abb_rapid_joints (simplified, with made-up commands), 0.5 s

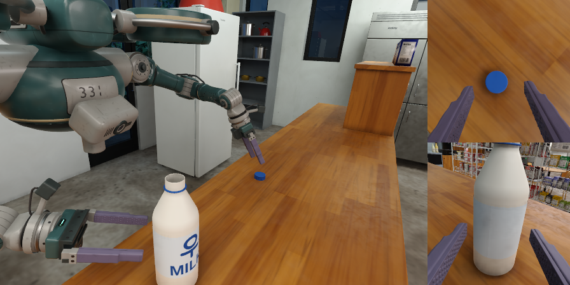R joints -8 49 -33 118 42 -1 172, 352 -85 1061, 73 67 -17, 68 -74 0, 80. L joints 5 71 -10 106 -132 75 72, 355 438 1034, 37 26 -89, 75 -65 12, 64. Torso joints 704. Camera 656 -317 1387, -50 79 -36, 83 55 3
T_ROB_R: MoveAbsJ [-8.0,49.4,-32.6,118.1,42.3,-0.9,171.9], v10, fine, tool0;
T_ROB_R: g_MoveTo 80.0;
T_ROB_L: MoveAbsJ [4.5,71.0,-10.1,105.9,-132.0,74.5,71.8], v10, fine, tool0;
T_ROB_L: g_MoveTo 64.0;
Set_torso [704.5];

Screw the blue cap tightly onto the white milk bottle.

T_ROB_R: MoveAbsJ [-8.6,49.3,-31.2,119.5,42.8,-2.3,171.7], v20, fine, tool0;
T_ROB_L: MoveAbsJ [4.6,71.8,-9.6,106.5,-131.2,75.0,71.9], v20, fine, tool0;
Set_torso [692.1];
